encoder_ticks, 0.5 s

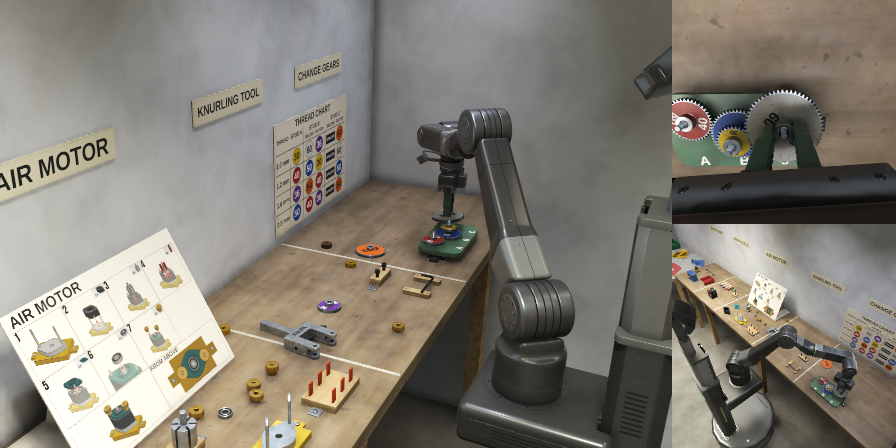R joints 51 55 44 0 81 -57, 435 -565 79, 0 0 -100, 11 -99 0, 21. Torso joints 392. Base. Camera -173 1366 836, 42 -83 -37, -89 -45 1
2626,2677,2544,2047,2970,1399,21,392,0,0,2048

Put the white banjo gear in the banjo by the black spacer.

2625,2679,2547,2047,2966,1387,0,391,0,0,2048
